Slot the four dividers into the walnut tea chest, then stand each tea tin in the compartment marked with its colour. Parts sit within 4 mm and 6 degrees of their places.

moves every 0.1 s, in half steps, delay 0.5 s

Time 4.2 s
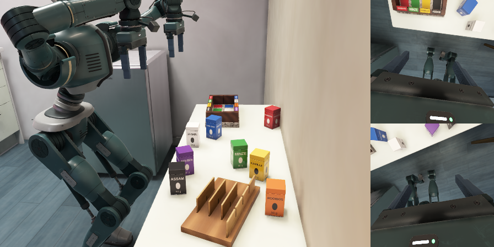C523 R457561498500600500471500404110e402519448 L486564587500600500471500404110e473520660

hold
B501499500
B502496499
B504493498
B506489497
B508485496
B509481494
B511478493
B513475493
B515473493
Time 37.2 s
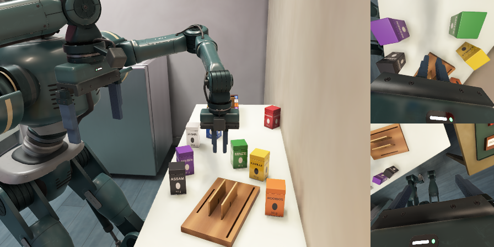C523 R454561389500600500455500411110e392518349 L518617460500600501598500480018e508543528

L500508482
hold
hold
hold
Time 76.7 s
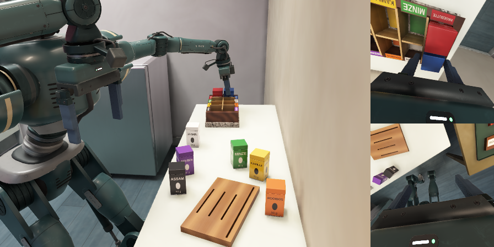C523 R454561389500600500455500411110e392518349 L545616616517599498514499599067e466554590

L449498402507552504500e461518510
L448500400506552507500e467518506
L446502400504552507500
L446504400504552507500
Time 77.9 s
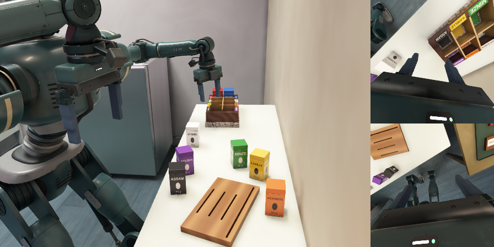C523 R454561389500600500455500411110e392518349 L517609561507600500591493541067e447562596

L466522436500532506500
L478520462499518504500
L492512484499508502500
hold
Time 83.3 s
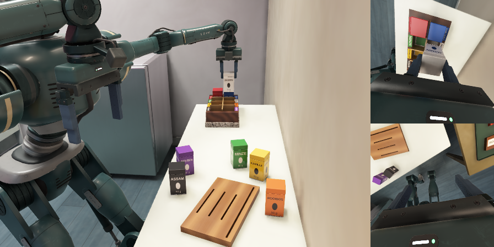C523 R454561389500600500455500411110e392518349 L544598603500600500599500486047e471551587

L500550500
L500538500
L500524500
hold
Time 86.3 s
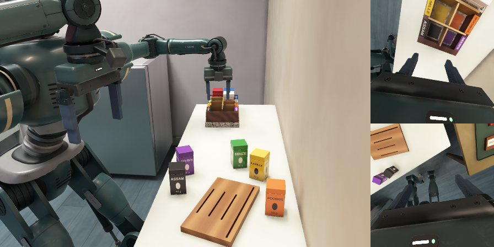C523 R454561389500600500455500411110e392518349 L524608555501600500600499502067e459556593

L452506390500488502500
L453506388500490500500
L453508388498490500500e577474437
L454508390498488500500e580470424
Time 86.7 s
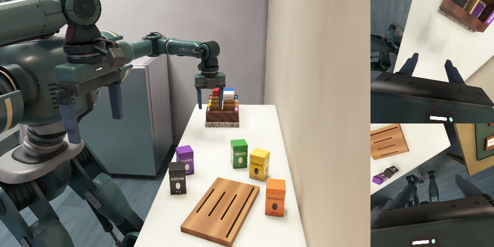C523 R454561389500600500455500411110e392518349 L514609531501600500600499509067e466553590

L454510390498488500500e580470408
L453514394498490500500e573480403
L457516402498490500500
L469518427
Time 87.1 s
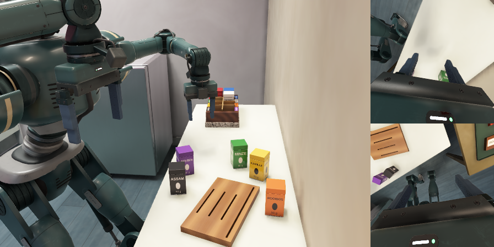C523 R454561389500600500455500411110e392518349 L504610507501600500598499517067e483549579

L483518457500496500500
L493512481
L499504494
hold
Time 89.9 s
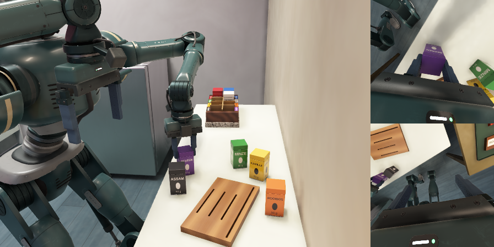C523 R454561389500600500455500411110e392518349 L492625480500600500597500524047e503549551

L549466597500510500500
L549470597502512500500
L549472597502512500500
L551472597502512500500
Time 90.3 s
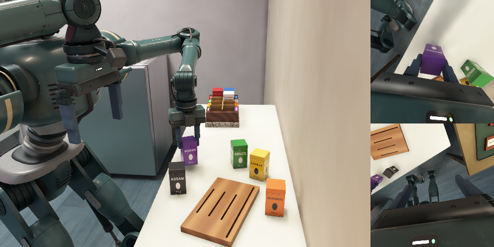C523 R454561389500600500455500411110e392518349 L498618493500600500598500519047e494547566

L549474597500510500500
L549476597500510500500
L549476597502512500500
L551478597502512500500e470514514
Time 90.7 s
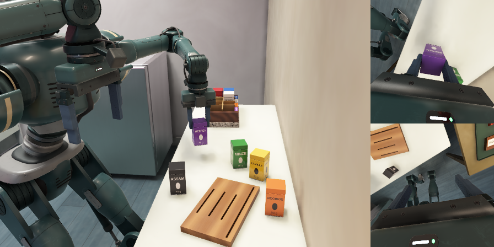C523 R454561389500600500455500411110e392518349 L509611514500600499599500511047e478550582

L551480597500512500500e475516508
L551480597500512500500
L551480597502512500500
L549484597502512500500
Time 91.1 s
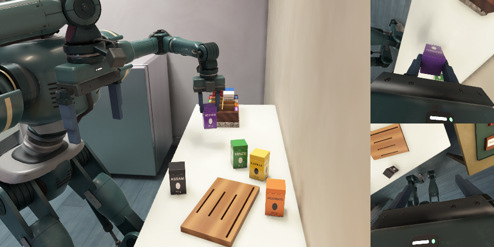C523 R454561389500600500455500411110e392518349 L519606535500600499600500503047e467552589

L549488595501510498500
L545494588502510500500
L534502562502508500500
L521508536
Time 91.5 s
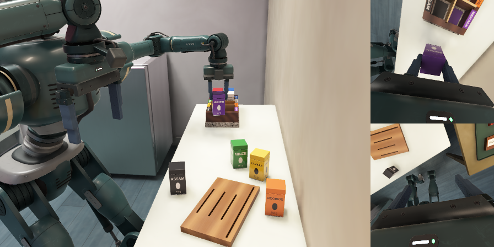C523 R454561389500600500455500411110e392518349 L529602554500600499600500495047e464554591

L510506516502502500500
hold
hold
hold
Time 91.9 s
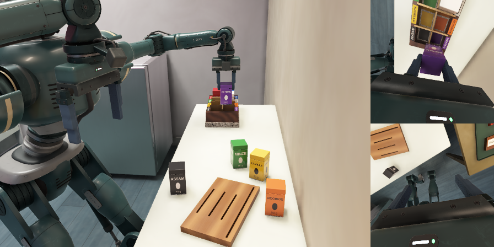C523 R454561389500600500455500411110e392518349 L538600574500600499599500488047e466553590

hold
hold
L500500498
hold
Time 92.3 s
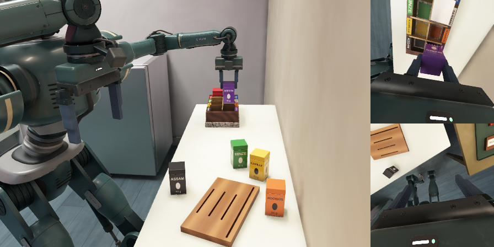C523 R454561389500600500455500411110e392518349 L540601577500600500599500486047e467553590

hold
hold
L500514500500502500500
L498532500
L498548500
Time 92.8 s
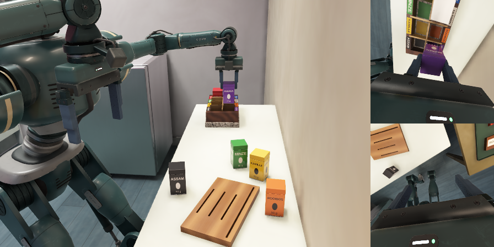C523 R454561389500600500455500411110e392518349 L540601577500600500599500486047e467553590

L500556500
L500558500
L500554500
L500540500
L500524500
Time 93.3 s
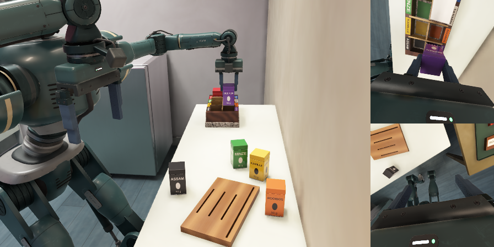C523 R454561389500600500455500411110e392518349 L540607577500600500599500485047e466553590

L500510500
L500502500
hold
hold
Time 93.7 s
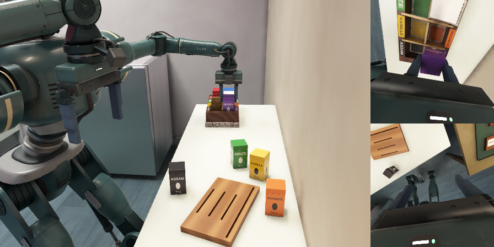C523 R454561389500600500455500411110e392518349 L540619577500600500599500485047e467553589

L500500500500500500514
hold
hold
hold
hold
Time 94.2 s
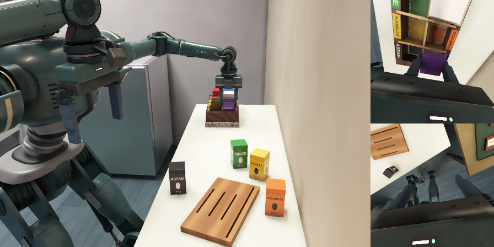C523 R454561389500600500455500411110e392518349 L540620577500600500599500485047e467553589

hold
L500482500
L500464498500500500506
L495456487
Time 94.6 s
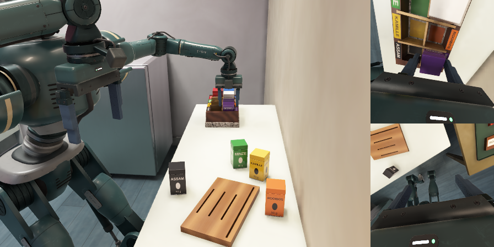C523 R454561389500600500455500411110e392518349 L540620577500600500599500485061e467553589

L487458472
L473468441500498500500
Re500500500 L462480413500496500500e489510505
L456490398500494500500
L452492390
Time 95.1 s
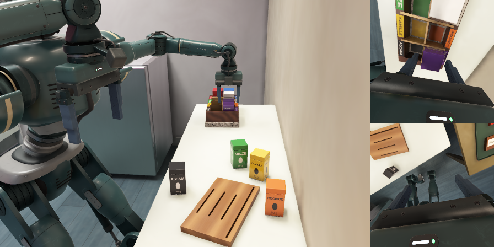C523 R454561389500600500455500411110e392518349 L539613575500600500599500485067e466553590

L450496391500496502500
L452498390500496500500
L452500390498494500500
L451500388
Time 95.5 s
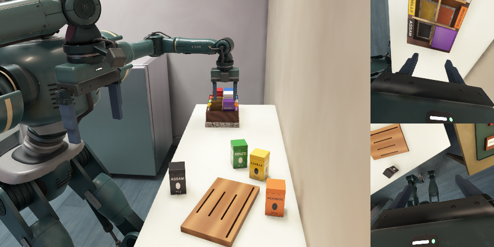C523 R454561389500600500455500411110e392518349 L532609559501600500599499488067e464555591

L452500390498496500500
L451502388498496500500
L450504391499494502500e563474447
L452504390e569468437
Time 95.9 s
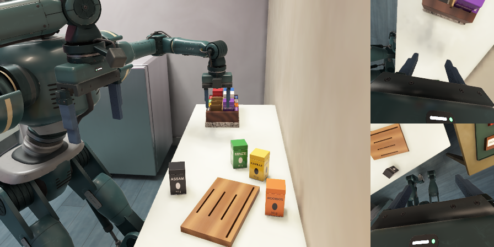C523 R454561389500600500455500411110e392518349 L521608532501600501600499492067e469553588

L452502392500496500500
L450504391500494500500
L452506390498494500500
L452508390498496500500e559478397
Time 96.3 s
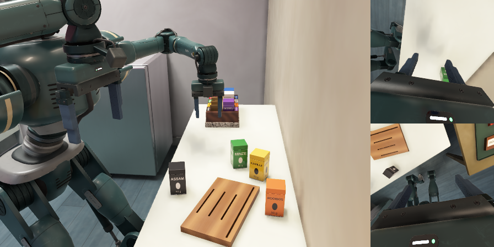C523 R454561389500600500455500411110e392518349 L511609511500600500600500495067e482548580

L452508392498496500500
L452508392498494500500
L453514394
L455518404500496500500
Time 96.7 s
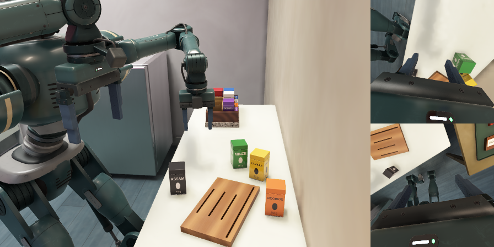C523 R454561389500600500455500411110e392518349 L501610487500600501600500498067e497543561

L468518430
L481518457
L493510481
L499504496
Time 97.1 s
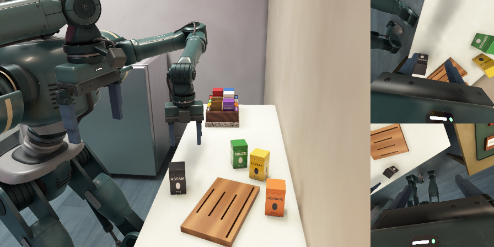C523 R454561389500600500455500411110e392518349 L490612461500600500600500502067e507541535

hold
hold
hold
hold
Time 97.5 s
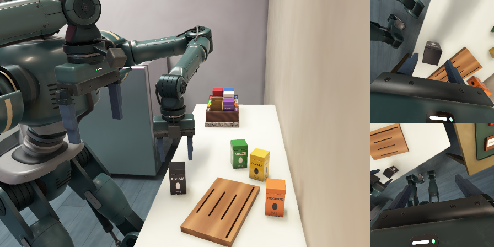C523 R454561389500600500455500411110e392518349 L486615453500600501600500503067e509543522

hold
L500498502
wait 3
L500512500
L500524500e501504496
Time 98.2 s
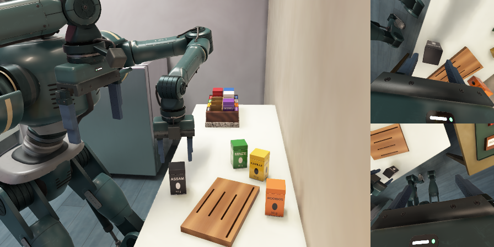C523 R454561389500600500455500411110e392518349 L486615453500600500600500503067e509543522

L500536500
L500540500
L499538502
L500528500500500500475
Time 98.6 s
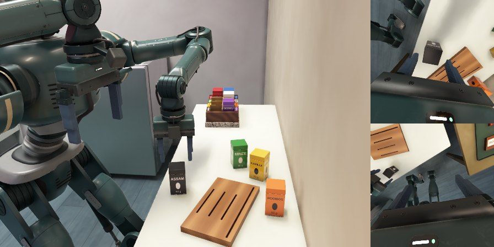C523 R454561389500600500455500411110e392518349 L486617453500600500600500503067e509543523

L500516500
L500506500
L500502500
hold
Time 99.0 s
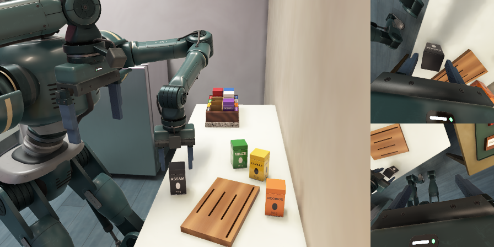C523 R454561389500600500455500411110e392518349 L486625454500600500600500503066e509547521

hold
L502488510500496498493
L508474523500492500504
L519462551498484500500
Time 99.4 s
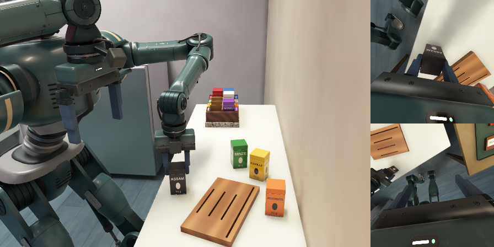C523 R454561389500600500455500411110e392518349 L486626453500600500600500503047e509548521

L529456583500474500500
L534456603500468500500
L537460608500466500500e461484623
L538464610502464501500
L536466611502464501500
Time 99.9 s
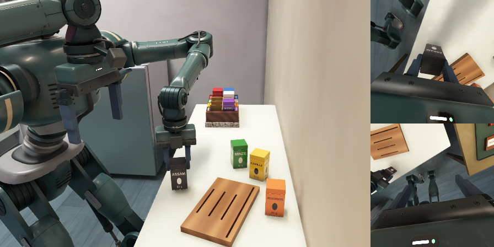C523 R454561389500600500455500411110e392518349 L488621459500600500600500509047e509546528

L536468613502464500500
L538468610502464500500
L538468610500464500500
L538470612500464500500
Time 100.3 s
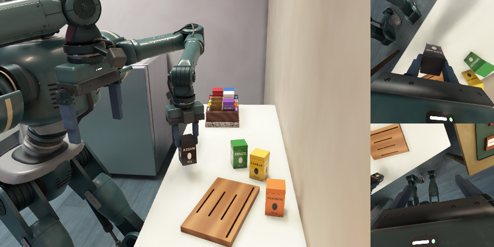C523 R454561389500600500455501411110e392518349 L496612485500600500593500538047e500543556

L539472614502466501500
L539472614502464501500
L538474612502464500500
L539476614502464500500
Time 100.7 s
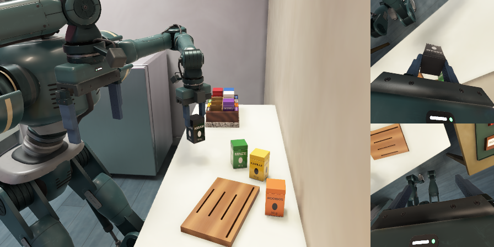C523 R454561389500600500455500411110e392518349 L503606506500600499581500558047e483547579

L539476616502464500500e453528518
L539478614502464500500
L541480613502464500500
L539482614502464501500
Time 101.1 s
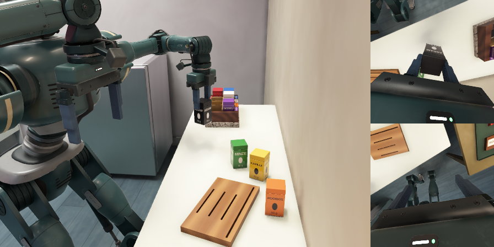C523 R454561389500600500455500411110e392518349 L512599533500600499560501580047e466553590

L538488612502464500500
L536494604502466500500e496504501
L528504578502476500500e500504500
L517512545502486500500e500500500
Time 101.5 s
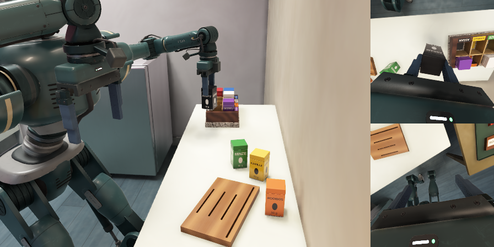C523 R454561389500600500455500411110e392518349 L519595555500600500540501592047e457558593

L509510520e500498500
Le502500500
L500500500500500500500
L500498500
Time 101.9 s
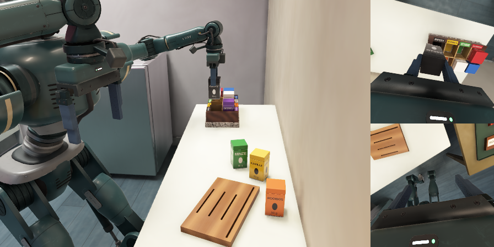C523 R454561389500600500455500411110e392519349 L525595576499600499517501599047e455559594

L500500500
L500514498
L499530496
L498544499
